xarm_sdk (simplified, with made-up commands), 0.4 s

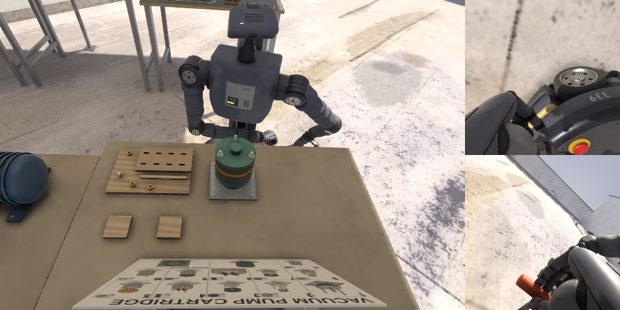R -121 175 373, -24 24 -94, -75 57 34, 13, tips 15 33 124, 20 62 125, 4 61 124, -12 58 121, -27 59 110. L -142 291 288, 43 -88 -22, 10 -20 97, 0, tips 15 -36 125, 16 -57 125, 6 -43 74, -10 -40 66, -22 -39 60. Base. Camera 1024 144 1490, -65 -11 -75, -23 97 6
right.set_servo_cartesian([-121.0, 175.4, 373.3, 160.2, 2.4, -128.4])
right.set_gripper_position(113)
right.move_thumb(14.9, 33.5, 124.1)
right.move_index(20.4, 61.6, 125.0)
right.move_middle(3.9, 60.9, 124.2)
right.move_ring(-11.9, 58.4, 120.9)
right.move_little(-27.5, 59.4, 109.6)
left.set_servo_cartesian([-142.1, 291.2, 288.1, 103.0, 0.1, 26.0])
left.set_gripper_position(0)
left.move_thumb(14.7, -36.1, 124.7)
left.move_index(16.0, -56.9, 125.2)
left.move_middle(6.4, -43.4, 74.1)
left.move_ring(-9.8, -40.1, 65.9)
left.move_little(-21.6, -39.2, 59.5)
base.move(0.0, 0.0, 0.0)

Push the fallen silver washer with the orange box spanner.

right.set_servo_cartesian([-105.9, 170.4, 374.4, 149.3, 3.0, -126.2])
right.set_gripper_position(3)
right.move_thumb(14.4, 47.0, 119.9)
right.move_index(20.5, 53.3, 122.0)
right.move_middle(4.2, 57.6, 123.1)
right.move_ring(-11.7, 56.4, 120.2)
right.move_little(-26.9, 59.4, 109.5)
left.set_servo_cartesian([-142.1, 291.0, 287.9, 103.0, 0.1, 26.0])
left.move_thumb(14.5, -36.1, 124.7)
left.move_index(15.8, -57.5, 125.4)
left.move_middle(6.4, -43.3, 74.1)
left.move_little(-21.4, -39.2, 59.6)
